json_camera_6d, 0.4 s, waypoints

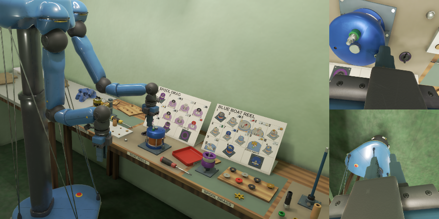R -296 225 1368, -9 93 37, -30 32 -90, 24. L -92 89 1750, -9 93 37, -79 -29 54, 0. Base. Camera 862, 8 -93 -36
{"right": {"position": [-0.296, 0.225, 1.368], "rotation": [0.949, 0.189, -0.254, -0.304, 0.324, -0.896], "gripper": 0.024}, "left": {"position": [-0.092, 0.089, 1.750], "rotation": [-0.604, 0.243, -0.759, -0.792, -0.286, 0.539], "gripper": 0.000}, "base": [0.000, 0.000, 0.000]}

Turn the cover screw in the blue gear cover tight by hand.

{"right": {"position": [-0.295, 0.225, 1.368], "rotation": [0.947, 0.184, -0.262, -0.310, 0.324, -0.894], "gripper": 0.024}, "left": {"position": [-0.078, 0.085, 1.764], "rotation": [-0.595, 0.251, -0.764, -0.800, -0.281, 0.530], "gripper": 0.000}, "base": [0.000, 0.000, 0.000]}
